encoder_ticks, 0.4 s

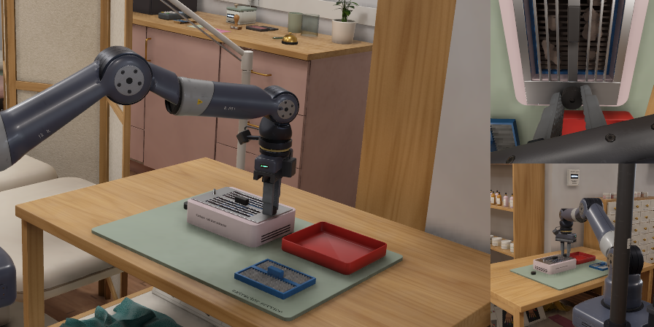R joints 18 69 28 0 83 -133, 690 -205 79, 1 0 -100, 90 43 1, 25. Torso joints 521. Camera -476 -1352 688, 65 69 -30, 74 -67 6
2254,2834,2365,2051,2989,530,25,521

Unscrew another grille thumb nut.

2255,2835,2362,2052,2992,135,0,521
